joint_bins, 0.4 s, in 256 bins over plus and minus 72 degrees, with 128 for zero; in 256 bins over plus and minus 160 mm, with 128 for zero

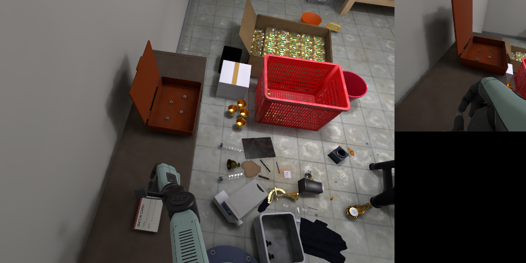R joints 73 -36 119 123 128 14 -49, 333 419 61, -1 53 -85, 100 0 0, 1, tips 18 34 106, 18 57 108, 6 43 67, -10 41 60, -21 40 54. Camera 121 285 807, 49 1 -87, 13 -99 6

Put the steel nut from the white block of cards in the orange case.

158 121 140 109 112 137 136 1 128 128 128 129 127 128 128 129 127 127 129 126 128 128 127
